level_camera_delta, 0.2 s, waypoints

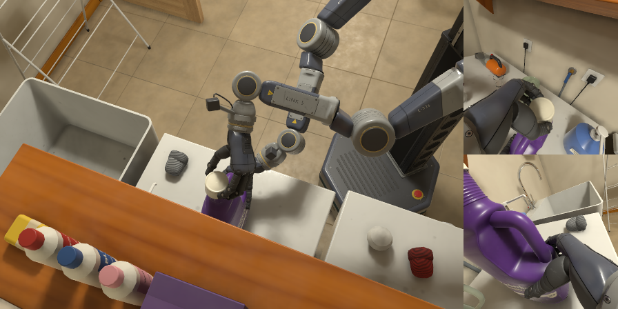R -127 1124 386, -35 48 -81, -92 -1 39, 82, tips 15 -7 125, 21 90 126, 4 90 126, -12 89 122, -28 89 109. L -136 904 350, -64 67 -37, -51 -1 86, 51, tips 15 -14 124, 21 -79 125, 4 -80 126, -12 -75 122, -28 -76 109. Camera 1214, -10 90 42, 99 11 0

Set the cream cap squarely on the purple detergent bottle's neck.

R499501501500501499485t501528503i499480499m500489499r500494499l500500500 L497505500503500488485t501467491i499519497m500512498r500504499l500500500
